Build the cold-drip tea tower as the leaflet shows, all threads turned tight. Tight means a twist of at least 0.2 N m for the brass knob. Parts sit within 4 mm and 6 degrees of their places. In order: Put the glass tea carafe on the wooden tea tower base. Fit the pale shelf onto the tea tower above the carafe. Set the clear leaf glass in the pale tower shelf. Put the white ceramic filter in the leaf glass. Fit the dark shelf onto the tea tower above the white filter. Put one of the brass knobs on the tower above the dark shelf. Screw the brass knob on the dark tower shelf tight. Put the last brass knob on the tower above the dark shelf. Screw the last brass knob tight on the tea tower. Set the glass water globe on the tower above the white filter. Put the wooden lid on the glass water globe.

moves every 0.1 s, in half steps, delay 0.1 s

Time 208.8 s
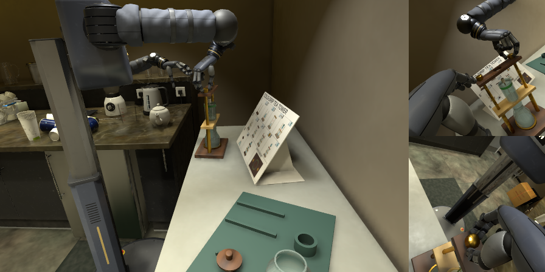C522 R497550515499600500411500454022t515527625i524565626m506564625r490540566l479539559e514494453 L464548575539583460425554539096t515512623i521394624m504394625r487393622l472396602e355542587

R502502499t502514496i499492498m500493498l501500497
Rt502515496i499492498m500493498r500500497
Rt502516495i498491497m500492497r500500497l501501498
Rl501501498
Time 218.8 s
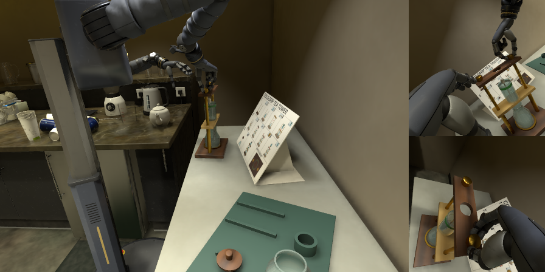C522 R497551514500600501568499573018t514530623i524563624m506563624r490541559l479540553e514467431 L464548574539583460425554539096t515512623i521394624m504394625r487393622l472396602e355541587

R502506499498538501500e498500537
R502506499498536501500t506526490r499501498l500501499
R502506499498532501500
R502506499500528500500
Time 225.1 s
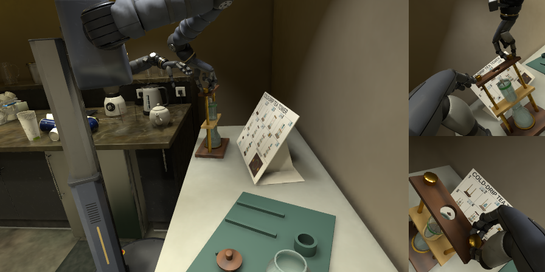C522 R497551515500600501598499518017t509531623i524562625m506563624r490541557l478541552e513470449 L464548575539583460425554539096t515512623i521394624m504394625r487393622l472396602e355541587

R502508496498522501500
R502506496498518501500
R502506496498516501500t512528488i497487495r499502499
hold
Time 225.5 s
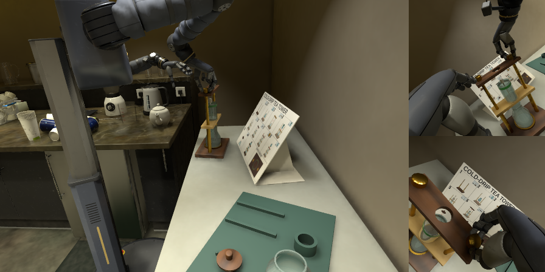C522 R497551515500600500600500504016t510531623i524563625m506562624r490542556l478541551e513471452 L464548575539583460425554539096t515512623i521394624m504394625r487393622l472396602e355541587

hold
Rt513528489i498486495
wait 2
R500506500500508500500
R501506502500514500500t513528488i497485495
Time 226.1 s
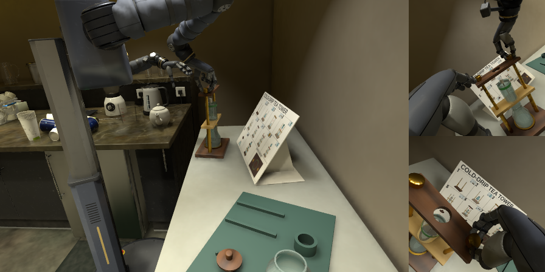C522 R497551515500600500600500502016t511532623i525563625m506562624r490543556l478541551e513471453 L464548575539583460425554539096t515512623i521394624m504394625r487393622l472396602e355541587

R501506502498516501500
R500506500500516503500
hold
R503506500500504500500t514528488
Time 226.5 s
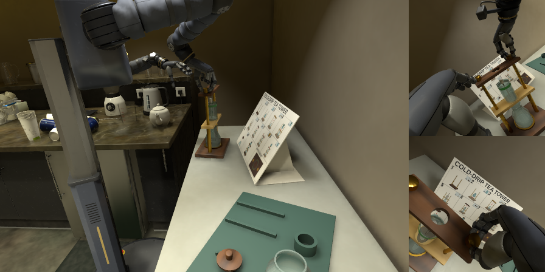C522 R497551515500600500600500492015t511532623i525563625m506562624r490543556l478541551e512473455 L464548575539583460425554539096t515512623i521394624m504394625r487393622l472396602e355541587

hold
hold
Rt515528488i496484494
hold
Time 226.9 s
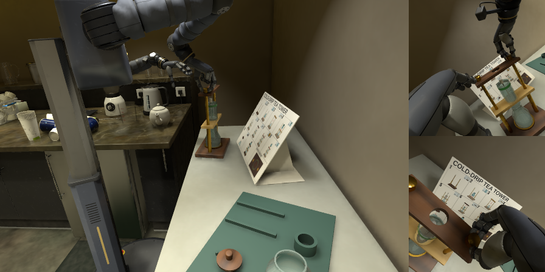C522 R497551515500600500600500491015t512532623i525563625m506561624r490543556l478541551e512473455 L464548575539583460425554539096t515512623i521394624m504394625r487393622l472396602e355541587

hold
R501504502500470500500
R501502502500444500500t512522492i497487496m499492497e506480459
R501502502500458500500t503508498i499495499m500498499
Rt496500500i501500500m500502501
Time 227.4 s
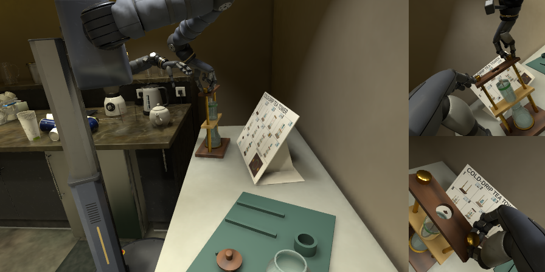C522 R497551514500600500599500515016t517531624i524565625m506559623r490543556l478541551e513471451 L464548574539583460425554539096t515512623i521394624m504394625r487393622l472396602e355541587

R500504503t496498499i501501499m501504500
Rt497497499i500502499m500505500
Rt499497500i500503500m500505500
Rt501495501i500504501m500506501r500498504l500499502
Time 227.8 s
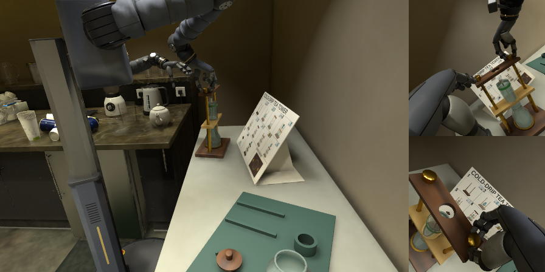C522 R497551515500600500598500518022t513528623i524567625m506564624r490543556l478541551e513470449 L464548575539583460425554539096t515512623i521394624m504394625r487393622l472396602e355541587

Ri500502500r500499503l501498505
Rt502497501i499500500r500498507l500499504
Rm500501501r500500504
Rr500500502l500500502
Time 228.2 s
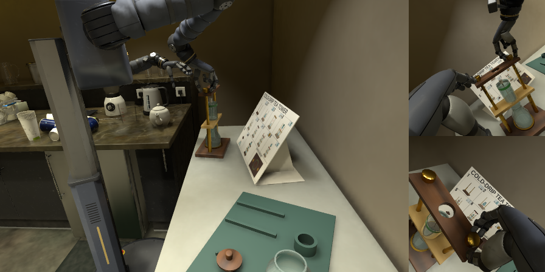C522 R497551515500600500598500518030t514524624i524570625m506569625r490541561l478540555e513470449 L464548575539583460425554539096t515512623i521394624m504394625r487393622l472396602e355541587

Rr500500502
Rl501500502
R500500500500494500500r500500502
R502496503500470500500r500500502l501500502
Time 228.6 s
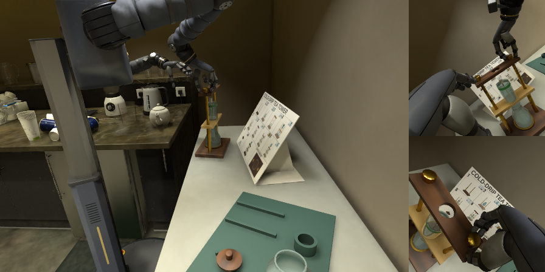C522 R497551515500600500598500518031t514523625i524569625m506569625r490541564l478540557e513470449 L464548575539583460425554539096t515512623i521394624m504394625r487393622l472396602e355541587

R502494506500448500500t501505500i500496500m500495500r500499502l501499502
R501496502500460500500t501509500i500491500m500492500
Rt501509498i500496499m500496498r500499500l500499500
Rt501518494i499493497m500493496r500500497l500500498
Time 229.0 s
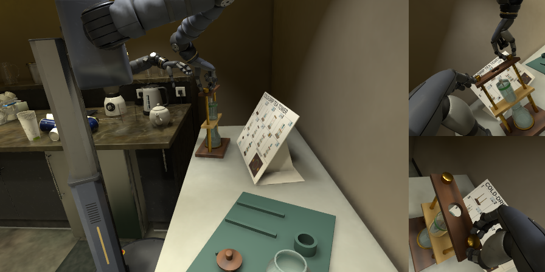C522 R498550516500600500590500544022t515528625i524565626m506564626r490540566l479539560e514469443 L464548575539583460425554539096t515512623i521394624m504394625r487393622l472396602e355541587

Rt502528489i498487495m500489494l501500497
Rt503528488i498486495m500488495r500500497
Rt503528489i498485495r500500497l501501497
R502506503m499488496
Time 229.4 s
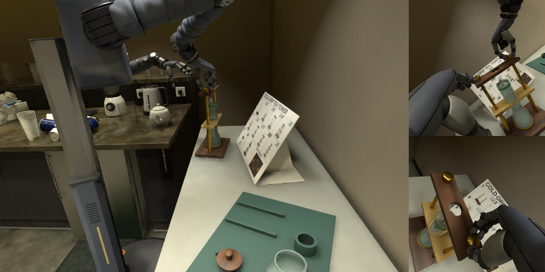C522 R497550515500600500590500544018t515531623i524565625m507563624r490540563l479539557e514469442 L464548575539583460425554539096t515512623i521394624m504394625r487393622l472396602e355541587

R502512503500502500500r500500497l500500498
R501512502500514500500m499489496r500501497l500500498e498502517
R501510502501526502500e497502522
R501510502500528503500t504528489r500501497l500501498
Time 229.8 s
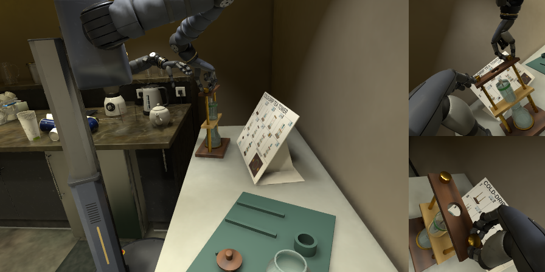C522 R497551516501600501593499537017t514531624i524564624m505563624r490541559l479540554e514469444 L464548574539583460425554539096t515512623i521394624m504394625r487393622l472396602e355541587

R503510500498526501500
R503510500498522501500
R503510500500520500500t508528489r500501499l500501499
R502508499500518500500
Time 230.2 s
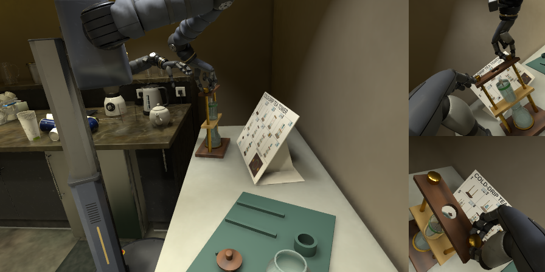C522 R497551516500600500598500521016t511531623i525563624m505563624r490541557l478540552e513470449 L464548575539583460425554539096t515512623i521394624m504394625r487393622l472396602e355541587

R502508499498516501500t510528489i497488496l500501499
Rt511528489m500488495r499501499
hold
hold
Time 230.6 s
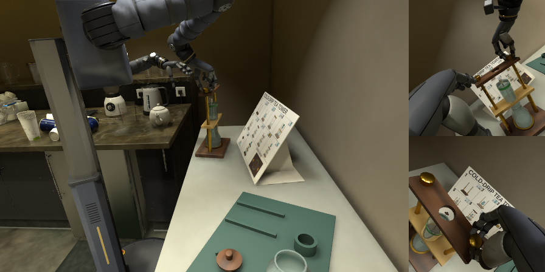C522 R497551516501600500599499513016t511531623i525562624m505563624r490543556l478542551e513471451 L464548575539583460425554539096t515512623i521394624m504394625r487393622l472396602e355541587

hold
hold
R503508498500508503500t512528488i497488496
R503508498500512503500
R502508499498514501500
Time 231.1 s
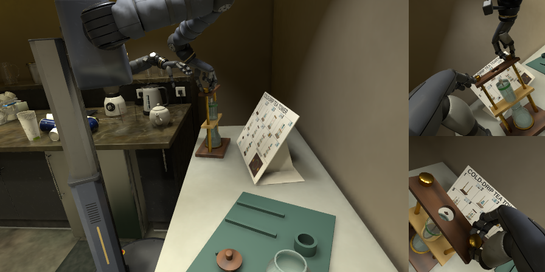C522 R497551516500600501599500510016t511531623i525562624m505563624r490543556l478542551e513472451 L464548575539583460425554539096t515512623i521394624m504394625r487393622l472396602e355541587

R502508499498514501500
Rt513528488i496487495
hold
hold
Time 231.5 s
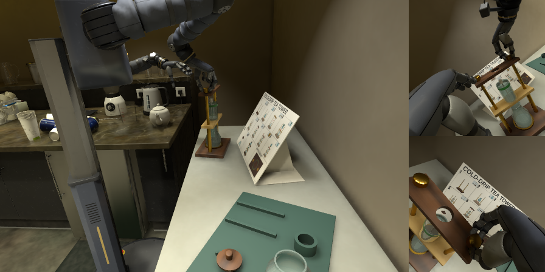C522 R497551516500600500600500504016t512532623i523563624m506562624r490543556l478542551e513472453 L464548575539583460425554539096t515512623i521394624m504394625r487393622l472396602e355541587

hold
Rt513528488i498485495
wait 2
R502506499500506500500
R502508499500512500500
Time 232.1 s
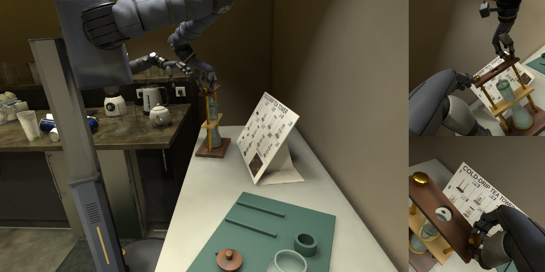C522 R497551516500600500600500504016t513532623i523564624m506562624r490543556l478542551e513472453 L464548575539583460425554539096t515512623i521394624m504394625r487393622l472396602e355541587

R501508502500514500500m500491496e497498512
R501506502498514501500
hold
hold
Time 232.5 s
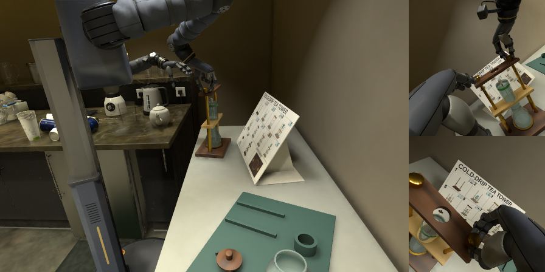C522 R497551516500600500600500496016t513532623i523564625m506562624r490543556l478542551e512472455 L464548575539583460425554539096t515512623i521394624m504394625r487393622l472396602e355541587

hold
Rt513527488i498484494
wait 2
R502506499501472502500t513531486i497482493m500489495
R503504500500446500500t510524490i497486495m500491496
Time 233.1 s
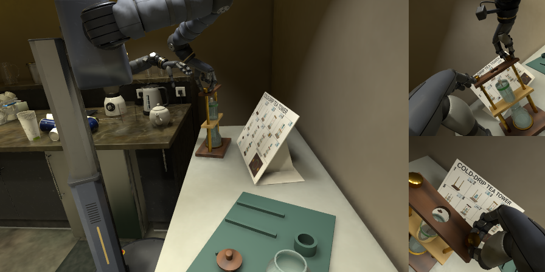C522 R497551516500600500600500495016t514532623i524564625m506561624r490543556l478542551e512472455 L464548575539583460425554539096t515512623i521394624m504394625r487393622l472396602e355541587

R502504499500458500500t502508498i499495499m500497499
Rt496499500i501500500m500502500
Rt496498500i501501500m500504501
Rt497497500i500502500m500505501
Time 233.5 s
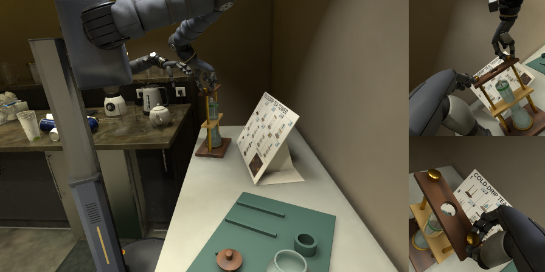C522 R498551515500600500597500522018t517531624i524566625m506561624r490543556l478542551e514471449 L464548574539583460425554539096t515512623i521394624m504394625r487393622l472396602e355541587

Rt499497499i500503499m500505500
Ri500502500
Rt500497500m500502500r500499502l500499502
R500502500500496500500t500497501i500500501m500502501r500499504l500499503
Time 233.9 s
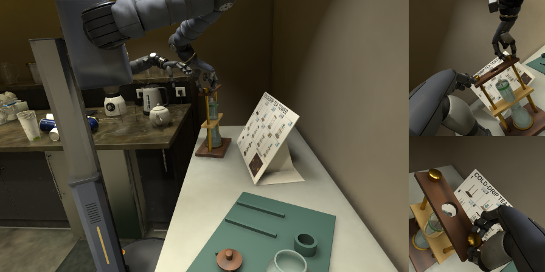C522 R498551516500600500598500522026t514527623i524569624m506566624r490543556l478542551e514471449 L464548575539583460425554539096t515512623i521394624m504394625r487393622l472396602e355541587

R501498504500482500500m500502501r501497505l501497504
R502492506500470500500t501502501i499497500m500498501r500499508l501498507e500482474
R502494503500476500500t501510501i499489500m500490501
Rt501507499i499496499m500497499
